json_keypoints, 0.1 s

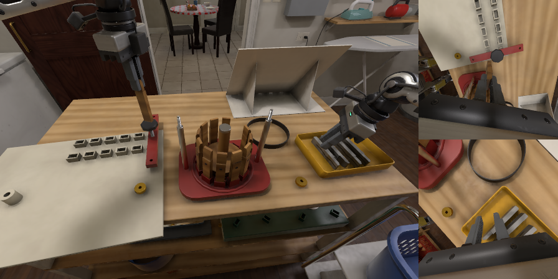R 539 -314 79, 11 33 -94, 95 -32 0, 25. L 516 226 255, 0 0 -100, 98 -18 0, 9. Base. Head 5 44. Camera 122 8 462, 71 7 -70, 10 -100 0
{"right": {"points": [525.8, -353.2, 191.2, 518.1, -306.9, 78.5, 560.7, -321.1, 78.7]}, "left": {"points": [515.8, 226.0, 375.0, 530.0, 223.1, 255.0, 501.8, 228.3, 255.0]}, "base": [0.0, 0.0, 0.000], "head": [0.096, 0.771]}

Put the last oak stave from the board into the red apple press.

{"right": {"points": [551.5, -295.2, 195.5, 530.2, -269.9, 78.0, 575.1, -270.6, 78.3]}, "left": {"points": [517.0, 172.0, 389.0, 526.8, 167.9, 269.0, 507.6, 173.4, 268.9]}, "head": [0.098, 0.770]}
